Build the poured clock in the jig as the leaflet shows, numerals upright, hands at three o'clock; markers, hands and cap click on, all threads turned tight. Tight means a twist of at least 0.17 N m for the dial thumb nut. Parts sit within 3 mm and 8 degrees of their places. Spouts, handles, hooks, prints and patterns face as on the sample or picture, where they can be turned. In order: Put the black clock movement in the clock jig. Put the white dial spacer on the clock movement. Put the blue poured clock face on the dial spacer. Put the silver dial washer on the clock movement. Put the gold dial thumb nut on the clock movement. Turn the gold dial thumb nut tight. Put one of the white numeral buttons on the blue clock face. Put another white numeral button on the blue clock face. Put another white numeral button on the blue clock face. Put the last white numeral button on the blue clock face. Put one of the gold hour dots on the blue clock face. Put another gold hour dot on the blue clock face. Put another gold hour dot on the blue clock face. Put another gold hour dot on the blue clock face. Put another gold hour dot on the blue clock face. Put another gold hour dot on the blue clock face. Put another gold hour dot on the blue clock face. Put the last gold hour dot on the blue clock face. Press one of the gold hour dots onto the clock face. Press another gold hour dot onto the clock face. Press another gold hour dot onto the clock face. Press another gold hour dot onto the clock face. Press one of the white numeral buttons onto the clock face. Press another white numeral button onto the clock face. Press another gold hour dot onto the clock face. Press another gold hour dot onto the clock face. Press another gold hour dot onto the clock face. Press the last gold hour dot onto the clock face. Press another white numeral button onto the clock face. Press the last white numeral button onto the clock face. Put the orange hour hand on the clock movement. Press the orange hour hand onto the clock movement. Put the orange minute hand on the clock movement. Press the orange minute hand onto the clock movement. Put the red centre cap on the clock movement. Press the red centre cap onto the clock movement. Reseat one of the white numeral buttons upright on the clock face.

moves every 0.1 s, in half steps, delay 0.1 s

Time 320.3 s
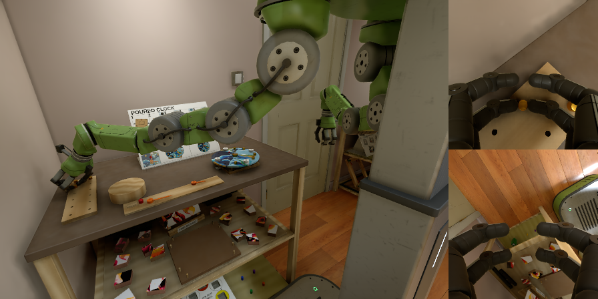C520 R627593501500600500501500400030t518477631i518523631m482523631r482477631e620546426 L352589414438577514522500598010t518513631i518487630m482486631r482514631e464535382

Lt500486491i500521485m500522485r500478485
Lt500491495i500514491m500519488r500481488
Lt500504504i500492505m500500501r500499501
L502484500m500500502r500499502
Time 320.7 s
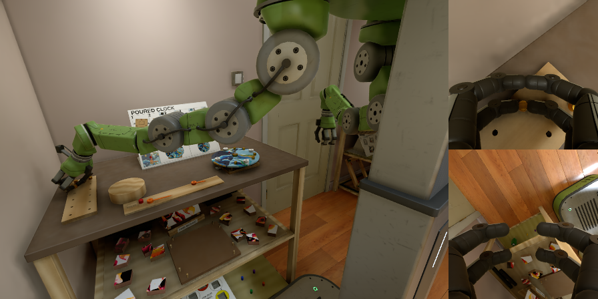C520 R627593501500600500501500400030t518477631i518523631m482523631r482477631e620546426 L352590414438578514522500598000t518507626i518496626m482488629r482512629e464535382

L504470501t500505504
L519456505
L538452511t500500501m500502500
L566460522500502498500r500498499
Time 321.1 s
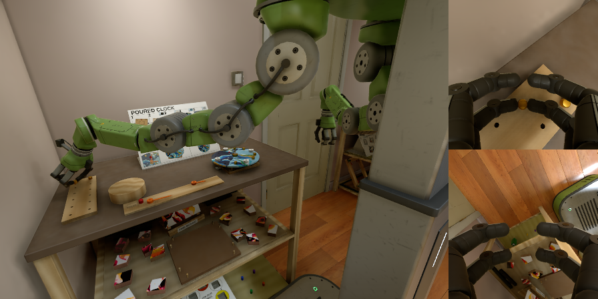C520 R627593501500600500501500400030t518477631i518523631m482523631r482477631e620546426 L354583415438577514522500598008t518512631i518488630m482487632r482513632e465536382

L590470533m500503499e562548507
L603476537498504498500e566552508
L605476537497504496500m500503498r500498498
L604478535499504492500r500497498
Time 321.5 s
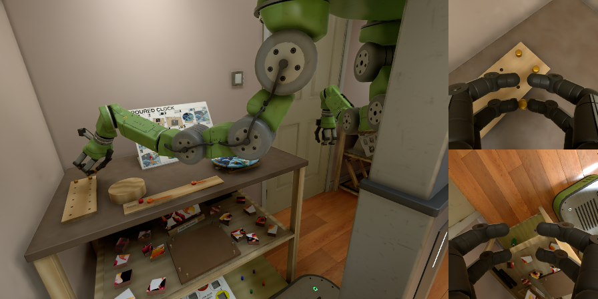C520 R627593501500600500501500400030t518477631i518523631m482523631r482477631e619546426 L370577421439578515524500597007t518512631i518488630m482487632r482513632e478545383

L604480533499502490500m500503498
L606482531496502486500r500497498
L605482529496504484500m500503498
L605482527495504482500
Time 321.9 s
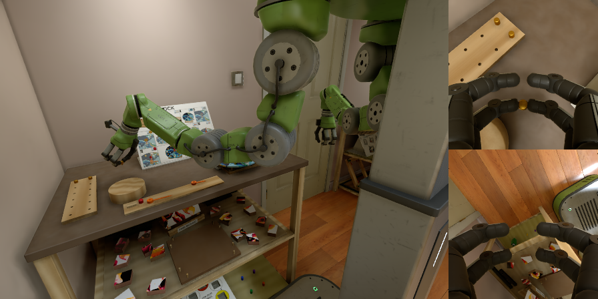C520 R627593501500600500501500400030t518477631i518523631m482523631r482477631e620546426 L395573429445582514526500597007t518512631i518488630m482487631r482513631e491550384

L605482527495504481500r500497498
L607482524495504481500r500496498
L607482524495504481500
L606484523495504482500m500504498e537490505
